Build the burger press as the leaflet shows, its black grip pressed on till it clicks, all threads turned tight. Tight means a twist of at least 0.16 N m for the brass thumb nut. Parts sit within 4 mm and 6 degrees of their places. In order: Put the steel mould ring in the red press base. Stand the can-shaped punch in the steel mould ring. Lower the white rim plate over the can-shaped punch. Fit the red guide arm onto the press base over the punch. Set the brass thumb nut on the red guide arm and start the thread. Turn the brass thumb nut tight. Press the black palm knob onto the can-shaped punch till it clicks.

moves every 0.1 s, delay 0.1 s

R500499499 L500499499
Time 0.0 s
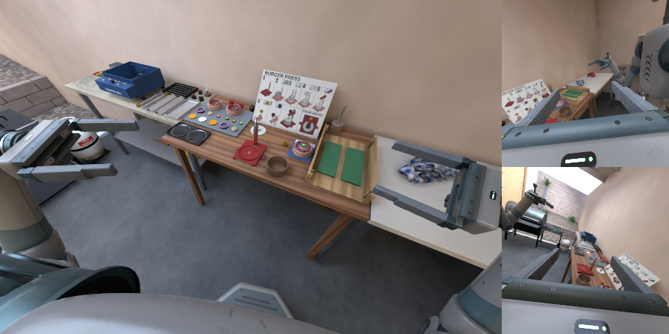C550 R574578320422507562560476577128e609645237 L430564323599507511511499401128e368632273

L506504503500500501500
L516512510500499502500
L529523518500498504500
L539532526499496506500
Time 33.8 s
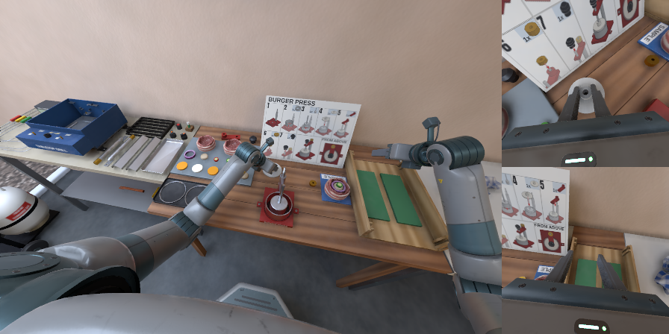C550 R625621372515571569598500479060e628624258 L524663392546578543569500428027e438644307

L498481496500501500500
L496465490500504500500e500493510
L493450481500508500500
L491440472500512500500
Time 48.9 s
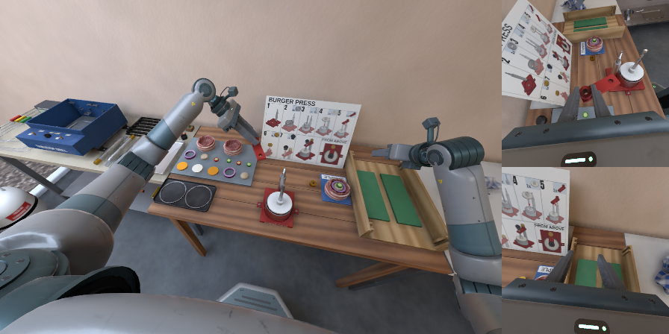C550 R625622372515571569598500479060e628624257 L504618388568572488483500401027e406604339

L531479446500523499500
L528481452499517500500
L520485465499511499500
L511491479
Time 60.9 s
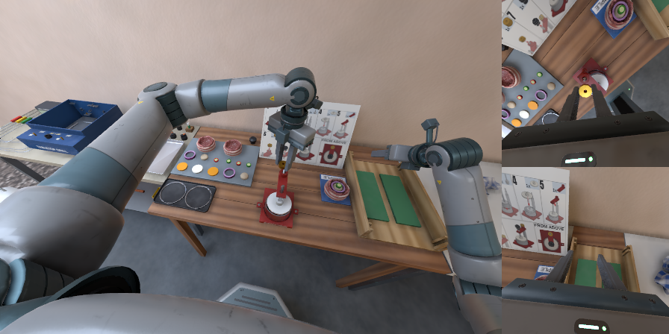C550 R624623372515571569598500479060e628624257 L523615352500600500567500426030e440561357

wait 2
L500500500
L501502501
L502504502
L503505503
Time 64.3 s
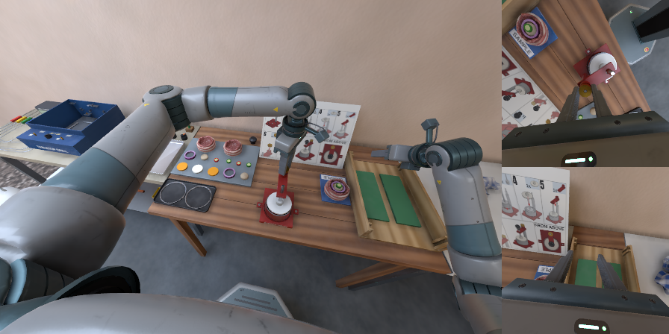C550 R624623372515571569598500479060e628624257 L527624355500600500426500432030e441562357

L498500498500568500500
L498500498500568500500
L498500499500568500500
L498500499500568500500
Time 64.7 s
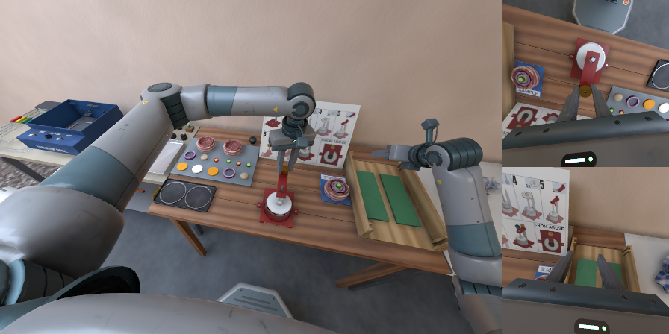C550 R624623372515571569598500479060e628624257 L527624355501600500400501501029e441561357

L498500499500568500500
L498500499501568500500
L498500499501568500500
L498500499501568500500
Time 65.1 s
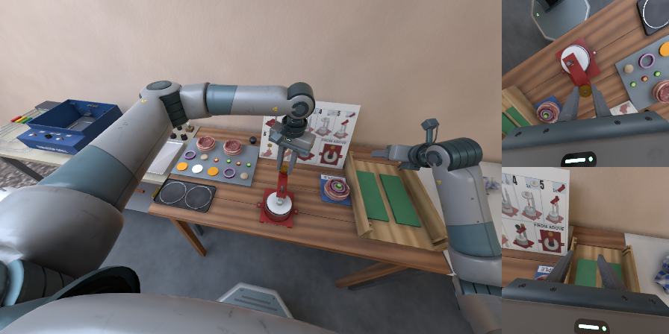C550 R624623372515571569598500479060e628624257 L526624355501600500428501569029e441560357

L498500499501565500500
L498499499501547501500
L499499499501527501500
hold
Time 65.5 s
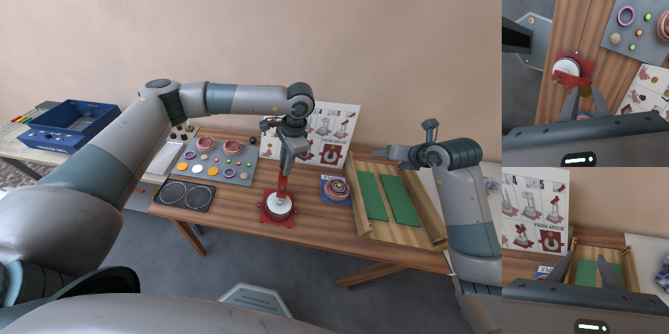C550 R624623372515571569598500479060e628624257 L526624355501600500481500598029e441559357

hold
hold
hold
L498500498500477500513
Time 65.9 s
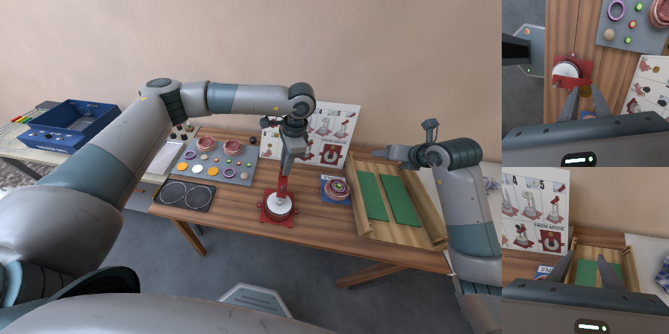C550 R624622372515571569598500479060e628624257 L526624355500600500490500599029e441559357

L498500498500454500500
L499500499500435499500
L499499500500428499500
L499499500500427500500
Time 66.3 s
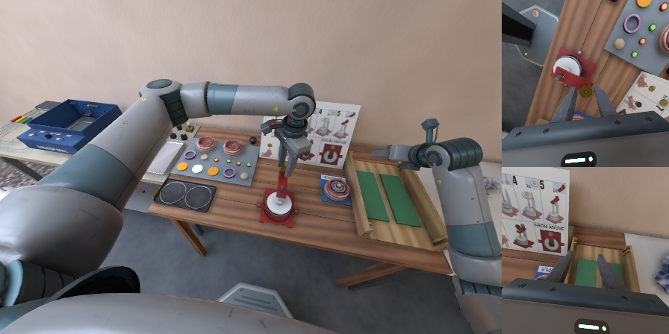C550 R624622372515571569598500479060e628624257 L526624355500600500445500584042e441560357

L499499499500426500500
L499499499500426500500
L499499499500426500500
L498499499500426500500
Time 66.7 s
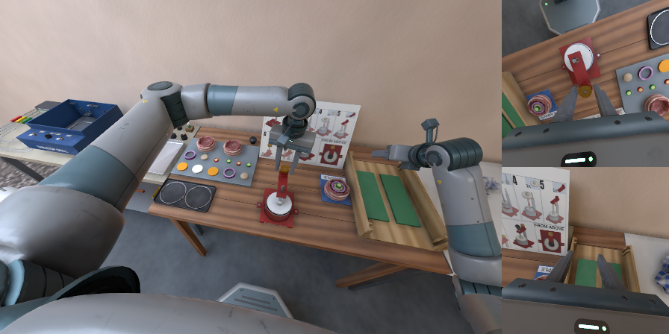C550 R624623372515571569598500479060e628624257 L527624355500600500401500517042e441561357

L498499499500426499500
L499499499500426499500
L499499499500426499500
L499499499499425500500
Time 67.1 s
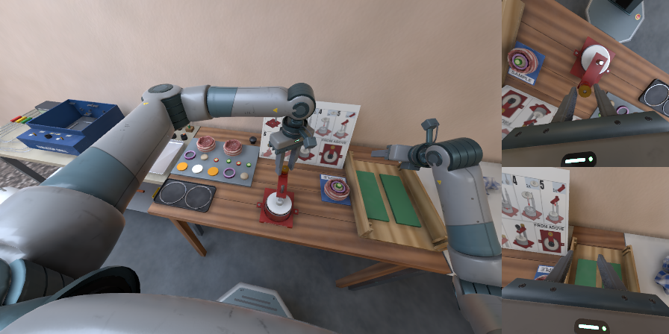C550 R624623372515571569598500479060e628624257 L526624355500600500420501440042e441563357

L499499499499425500500
L499499499500426500500
L499499499500426500500
L499499499500426500500
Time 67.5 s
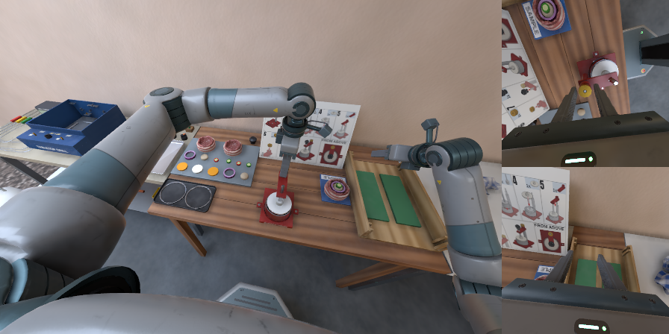C550 R624623372515571569598500479060e628624257 L526624355500600500490500400042e442564357

L499499499500426499500
L499499499500426500500
L498499499500426500500
L498499499500426500500
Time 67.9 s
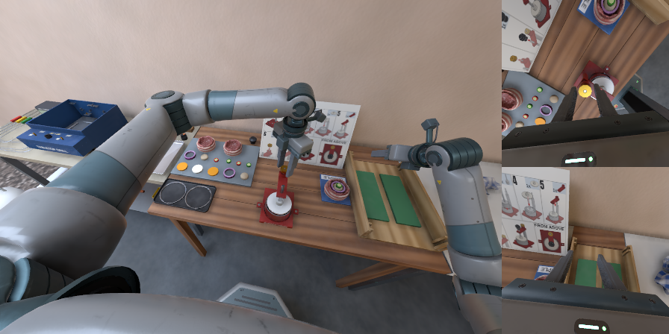C550 R624623372515571569598500479060e628624257 L527624355500600500566500425042e442567357

L499500499500426500500
L499500499500426500500
L499499499500426500500
L499499499500425500500
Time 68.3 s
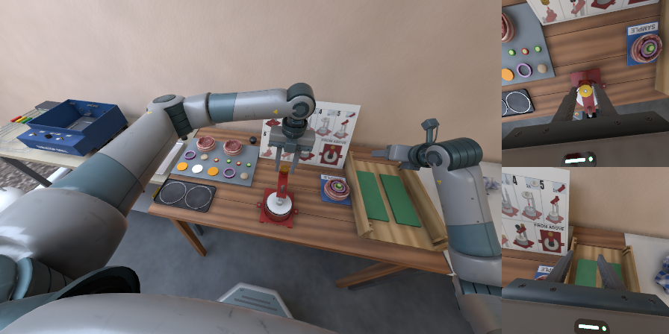C550 R624623372515571569598500479060e628624257 L527624355500600500600500497042e442569356

L499499499500426500500
L499499498500426500500
L499499499500430500500
L499499499500448500500
